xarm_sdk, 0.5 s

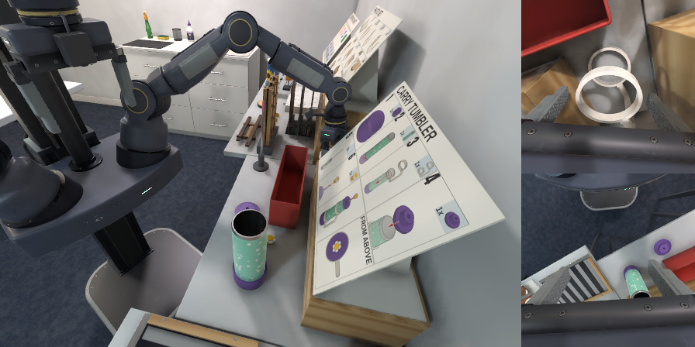R 317 -23 1211, 0 0 -100, 0 100 0, 110. L 554 538 911, 16 0 -99, 0 100 0, 110. Base. Camera 744 -155 1388, -44 63 -64, 80 60 3
right.set_servo_cartesian([316.9, -23.4, 1211.0, -179.9, -0.1, -179.9])
right.set_gripper_position(850)
left.set_servo_cartesian([554.2, 538.2, 910.6, -179.9, 9.2, -179.8])
left.set_gripper_position(850)
base.move(0.0, 0.0, 0.0)

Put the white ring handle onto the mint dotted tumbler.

right.set_servo_cartesian([317.0, -23.2, 1211.0, -179.9, -0.1, -179.9])
left.set_servo_cartesian([553.5, 538.7, 906.7, -179.9, 9.2, -179.8])
left.set_gripper_position(541)
base.move(0.1, 0.1, 0.0)
